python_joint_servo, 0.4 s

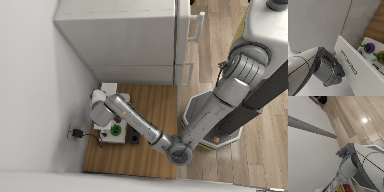R joints -48 31 -40 111 115 28 34, 118 -188 803, 81 51 -29, 7 -58 -81, 104, tips 9 -10 133, 25 112 135, 7 113 135, -11 113 131. L joints 15 51 9 108 70 -71 -68, 646 488 1194, 60 21 -77, -34 94 0, 33, tips 14 -25 134, 26 -74 136, 7 -74 135, -11 -46 60. Torso joints 945. Base. Camera 182 645 2046, 27 -30 -92, -90 -41 -13
right.servo_j([-0.837, 0.548, -0.690, 1.931, 1.999, 0.485, 0.591])
right.gripper.move(0.104)
right.move_thumb(0.009, -0.010, 0.133)
right.move_index(0.025, 0.112, 0.135)
right.move_middle(0.007, 0.113, 0.135)
right.move_ring(-0.011, 0.113, 0.131)
left.servo_j([0.257, 0.895, 0.158, 1.878, 1.226, -1.235, -1.191])
left.gripper.move(0.033)
left.move_thumb(0.014, -0.025, 0.134)
left.move_index(0.026, -0.074, 0.136)
left.move_middle(0.007, -0.074, 0.135)
left.move_ring(-0.011, -0.046, 0.060)
torso.move(0.945)
base.move(0.000, 0.000, 0.000)

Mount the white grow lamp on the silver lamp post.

left.servo_j([0.258, 0.895, 0.157, 1.875, 1.226, -1.235, -1.192])
left.gripper.move(0.053)
left.move_thumb(0.013, -0.017, 0.134)
left.move_index(0.026, -0.085, 0.136)
left.move_middle(0.007, -0.085, 0.135)
left.move_ring(-0.011, -0.045, 0.067)
